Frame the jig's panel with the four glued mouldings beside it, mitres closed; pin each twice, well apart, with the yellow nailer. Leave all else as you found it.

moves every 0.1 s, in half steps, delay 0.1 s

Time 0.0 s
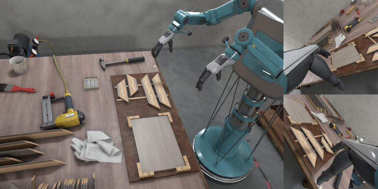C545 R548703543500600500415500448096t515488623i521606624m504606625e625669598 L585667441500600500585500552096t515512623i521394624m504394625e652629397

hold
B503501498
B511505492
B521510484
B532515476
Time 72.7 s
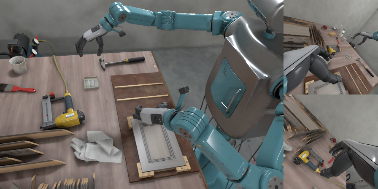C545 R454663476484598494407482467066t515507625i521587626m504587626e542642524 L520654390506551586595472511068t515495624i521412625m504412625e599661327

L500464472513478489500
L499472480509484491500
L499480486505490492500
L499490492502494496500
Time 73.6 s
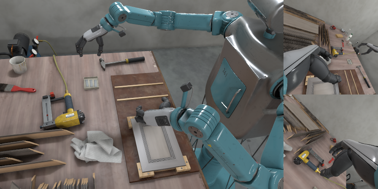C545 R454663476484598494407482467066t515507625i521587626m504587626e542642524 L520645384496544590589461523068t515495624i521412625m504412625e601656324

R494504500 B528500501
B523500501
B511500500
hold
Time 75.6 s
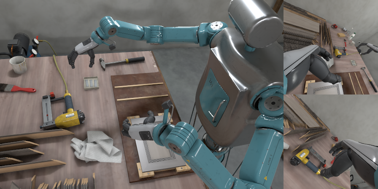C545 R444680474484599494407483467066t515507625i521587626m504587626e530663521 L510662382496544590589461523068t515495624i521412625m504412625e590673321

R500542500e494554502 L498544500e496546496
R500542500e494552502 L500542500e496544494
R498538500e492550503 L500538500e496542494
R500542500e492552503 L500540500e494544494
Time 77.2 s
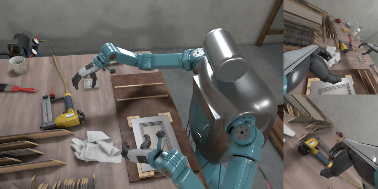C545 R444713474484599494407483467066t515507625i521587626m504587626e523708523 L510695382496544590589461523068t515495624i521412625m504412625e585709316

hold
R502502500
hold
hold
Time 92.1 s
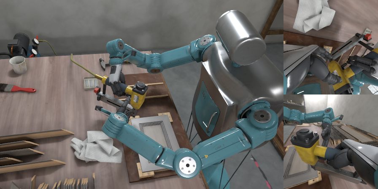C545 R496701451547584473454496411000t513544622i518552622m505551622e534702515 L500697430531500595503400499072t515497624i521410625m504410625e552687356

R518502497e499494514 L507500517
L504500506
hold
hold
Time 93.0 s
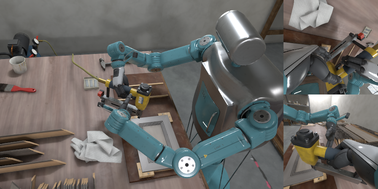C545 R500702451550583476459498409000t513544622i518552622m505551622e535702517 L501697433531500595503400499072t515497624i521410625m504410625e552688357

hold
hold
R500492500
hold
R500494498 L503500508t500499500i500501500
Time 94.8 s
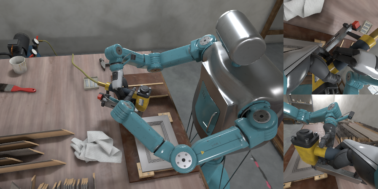C545 R500705451553582481463503407000t513544622i518552622m505552622e534701515 L505700448531500595503400499066t515493625i521413625m504413625e552691363

R502514498500498498500 L502518500t500499500i500502500
R502518498 L502522498t500496500i500503500m500501500
R500512500 L500516498t500500499i500499500
R500508500 L500514500t500501500i500499500
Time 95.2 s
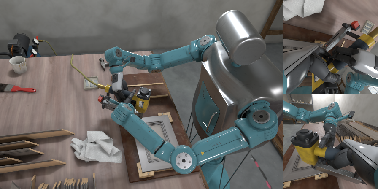C545 R500709450554582481464503407000t513544622i518552622m505552622e535702515 L506704447531500595503400499061t515491625i521416625m504414625e553692363

R498508502 L500516502t500501500i500499500
R498506502 L498522502
R498504500 L498526500
R500502500 L500518500
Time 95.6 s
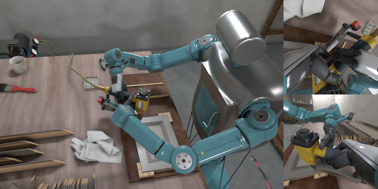C545 R499711451554582481464503407000t513544622i518552622m505552622e535703515 L505708448531500595503400499063t515492624i521415625m504415625e553694364

R500498500 L500508500500500500500
hold
Lt500494500
L502502498
Lt500498500i500505500m500504500
Li500510500m500510500
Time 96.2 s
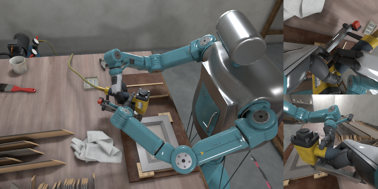C545 R499712451555582481464503407000t513544622i518552622m505552622e535703515 L505709448531500595503400499066t515496624i521415625m504415625e553695364

Li500512500m500512500
Lt500495500i500501500m500499500
Lt500484500i500502499m500498499
Lt501471498i500509498m500501499
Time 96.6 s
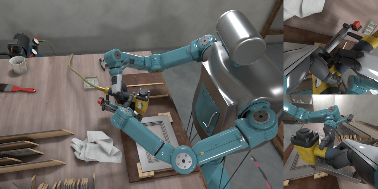C545 R499712451555582481464503407000t513544622i518552622m505552622e535703515 L505709448531500595503400499058t516497624i521425625m504424625e553695364

Lt502460494i499518496m500508498
L500504498
Lt503461491i499518496m500511498
Lt503462490
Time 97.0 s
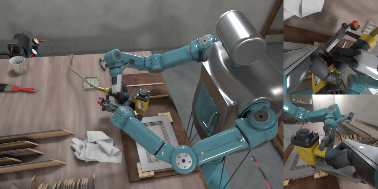C545 R499712451555582482464503407000t513545622i518553622m505552622e535703515 L505708448531499595503400498044t515488624i521431624m504427623e553694364

Li500516496
Rt506522489 Lt503464491i500513496m500502500
Lt502467492i500511497m500501500
Lt502471494i500509498m500500501
Lt501476496i500506499m500499501
Lt501482497i500503499m500498500
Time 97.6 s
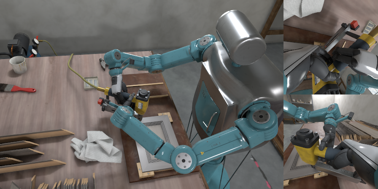C545 R499712451555582481464503407000t512545622i518552622m505552622e535703515 L505708448531499595503400498040t515487625i521433624m504432623e553694364

L500506498t500492499i500502499m500500499
R500488500 L500496498t500499500i500501499m500501499
R500482500 L500486498t500499500i500501500m500501500
R502478500 L502478498t500498500i500501500m500500499
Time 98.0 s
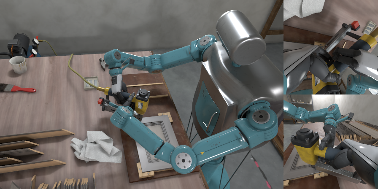C545 R499712451555582481464503407000t512545622i518552622m505552622e535703515 L505708448531500595503400499046t515491624i521430624m504430624e553694364

R508474501 L510470501t500498500i499500500m500499500
R520468505 L520466503t501501500i500497500m500497500
R545474511e513504537 L547474509t501505500i500488500m500488501
R575484517e530516558 L575484517i501486500m500486501
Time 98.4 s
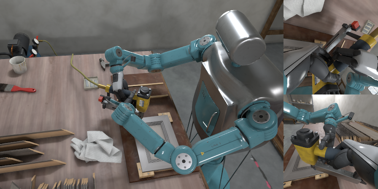C545 R501707451554582481464503407000t513545622i518552622m505552622e535702516 L507703448531500595503400499050t515491624i520426625m504426624e553693363

R593492521e542526559 L593494521t500501500i501486500m500486500
R595492521500500500500 L595498521t500498500i500495500m500495500
R579496518 L583504518i500501500m500501500
R561502514 L565508515t499498500
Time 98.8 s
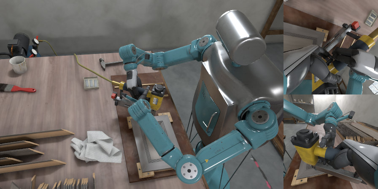C545 R519706455553582481463503407000t512545622i518552622m505552622e543707527 L524701452531500595503400499068t516494624i521411625m504411625e559699356

R537508509 L540514507e513512487
R516514503 L518520503e509508493
R502516500 L504522500t500499500
R496512500 L498520500
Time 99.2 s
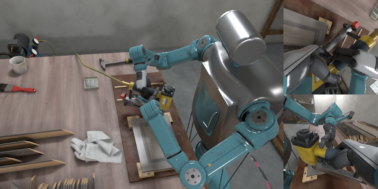C545 R528709456554582481463503407000t512545622i518552622m505552622e549710532 L533703453531500595503400499063t515493624i521414625m504414625e562702353

R496508502 L498522500
R498506502 L498526500
R498502500 L498518502
R500500500 L500508500
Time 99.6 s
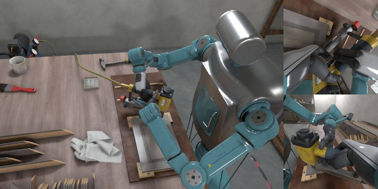C545 R527712457554582481463503407000t513545622i518552622m505552622e550711532 L533708454531500595503400499065t515494624i521414625m504414625e564704353

Lt500495500
Lt500494500
Lt500493500
Lt500492500
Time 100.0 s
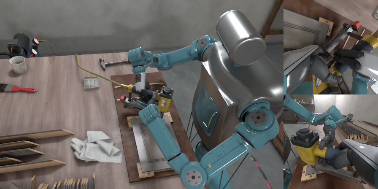C545 R527712457554582481463503407000t512545622i518552622m505552622e550711532 L533709454531500595503400499066t515496624i521414625m504414625e564704354

hold
Lt500496500i500504500m500503500
Lt500498500i500510500m500509500
Lt500499500i500513500m500512500
Lt500497500i500503500m500504500
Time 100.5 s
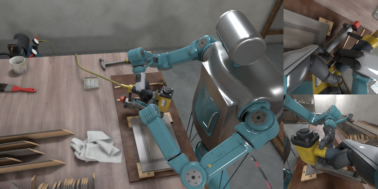C545 R527712457554582481463503407000t512545622i518552622m505552622e550711532 L533709454531500595503400499063t515496624i521418625m504417625e564704354

Lt500487500i500501500m500498500
Lt501474498i500507498m500500499
Lt502461494i499517496m500506498
L500504498t502462493i499517496m500508498
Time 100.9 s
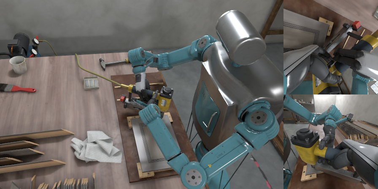C545 R527712457554582481463503407000t512545622i518552622m505552622e550711532 L533709454531500595503400498055t515493624i521425625m504421625e564704354

Rt505521490i501483492 Lt503461491i499518496m500511498
Lt503461491i500517496
Lt503462490i500515496
R502492498 Li500513496
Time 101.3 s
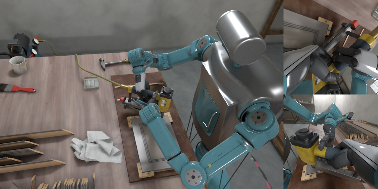C545 R527713457554582481463504407000t513545621i521552622m505552622e550711532 L533708454531499595503400498040t515488624i520434624m504432623e563704354

Lt502466492i500510497m500501500
Lt502470494i500508498m500499501
Lt501474495i500505499m500498501
Lt501479497i500503500m500497501
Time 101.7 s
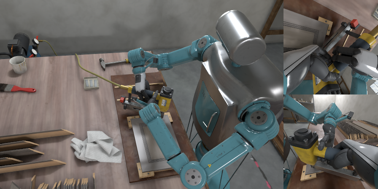C545 R527713457554582482463504407000t513545621i522552622m505552622e550711532 L533708454531499595503400498040t515488625i521433624m504432624e563704354

L500506496t500490499i500502500m500499500
R502488500t505521490 L500500496t500499500i500502499m500502499
R502482500 L500490498t500499500i500501499m500501499
R504478500 L500480498t500499500i500501499m500500499
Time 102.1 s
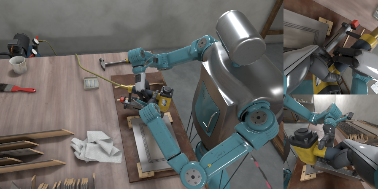C545 R527712457554582482463504407000t514545621i522552622m505552622e550711532 L533708454531500595503400499047t515492625i521431625m504430624e563704354

R508472495 L504470494t500498500i500499500m500498500
R515466491 L513464489t500500499i500499500m500498500
R527472482 L525472480t500503500i500490501m500489501
R542488473 L540488473i500485501m500484501
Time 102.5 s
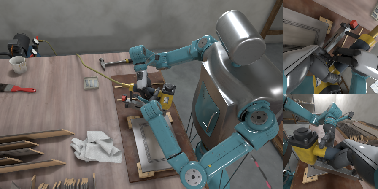C545 R529707455554582481463503407000t514545621i522551622m505552622e548710532 L535702452531500595503400499051t515493624i521427625m504427624e562702353

R538504475500500502500t506521490 L538506475t500501500i500484500m500485501
R519514487 L521518487t500498500i500493500m500494501
R502516498 L506522498t500497500i501500500m500500501
R496514502 L500522502i500503500
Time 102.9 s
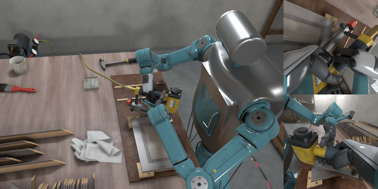C545 R535709451553583482463503407000t514545622i522551622m505552622e549712530 L541704448531500595503400499067t515494624i521412625m504412625e567703347

R496506500 L498522500m500502500
R496502500 L498526500t500499500i500501500
R496500502 L498522500
hold
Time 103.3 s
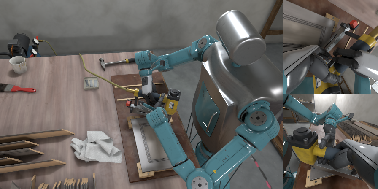C545 R534712451553583482463503407000t514545622i522551622m505552622e551713531 L540708448531500595503400498066t515496624i521415625m504415625e568705347

Lt500494500
Lt500492500
Lt500490501
R500494500 Lt500489501
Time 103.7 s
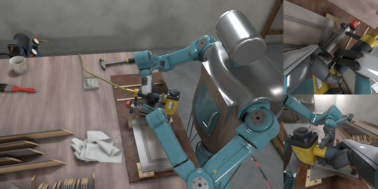C545 R534712451553583481463503407000t514545622i522551622m505552622e551713531 L540709449531500595503400499068t515498624i521415625m504415625e569706347

Lt500488501
Rt507521490i497483492 Lt500488500
Lt500487500
L502506500t500497500i500504500m500505500
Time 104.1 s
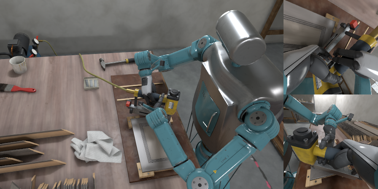C545 R534712451553583481463503407000t514545622i522552622m505552622e551713531 L540709449531499595503400498066t515496625i521415625m504415625e569706347

R498496500 L502508500t499500500i500510500m500510500
R498500500 L502510500t500501500i500512500m500512500
L500510500t500495501i500500499m500499500
R500500500 Lt500483500i500502499m500498499
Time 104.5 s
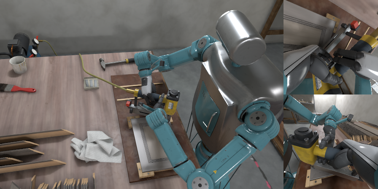C545 R534713451553582481463503407000t514545622i521552623m505552622e551713531 L540710448531500595503400499060t516500624i521425625m504425626e569706347

L502504500t501470498i499508498m500501498
Lt502458494i499518497m501509497
hold
Lt502459491i500515496m500510498
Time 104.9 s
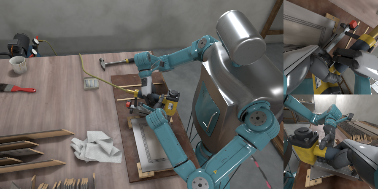C545 R534713451553582481463503407000t514545622i521552623m505552622e552713531 L540709449531499595503400498048t516492624i520431624m504427623e569706347

Li500514496
hold
Lm500502500
hold
Lt502463492i500511497
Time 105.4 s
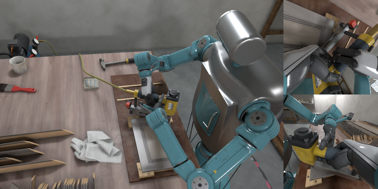C545 R534713451554582481463503407000t514545622i521552623m505552622e552713531 L540709449531499595503400498043t516490625i521433624m504433623e569706348

Lt501466493i500510497m500501500
Lt501468494i500509498m500500501
Rt509522490i499482491 Lt501469494i500508498m500499500
Lt500474496i500506498
L500506498t500489499i500503499
R498490500 L502498498t500499500i500501500m500501500
R498484500 L502488498t500501500i499500500m500501500
